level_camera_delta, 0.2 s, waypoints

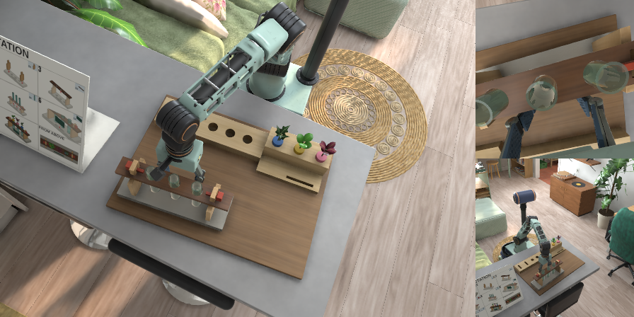R -57 914 385, -1 100 -1, -95 0 31, 79. Base. Camera 974, 9 89 44, 99 -10 0

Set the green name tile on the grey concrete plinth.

R500501500501500500513 B500500500
